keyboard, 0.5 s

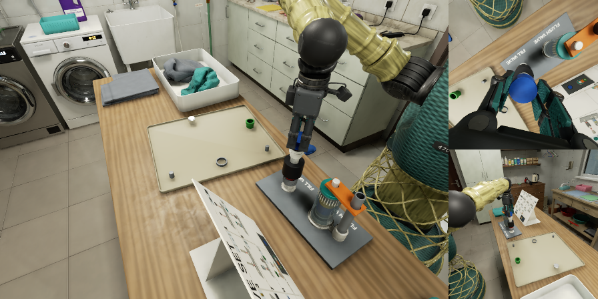R 180 398 479, 0 100 0, -38 0 -92, 46. Camera 612, -2 67 74, 100 3 0

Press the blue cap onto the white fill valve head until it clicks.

> f17 x10
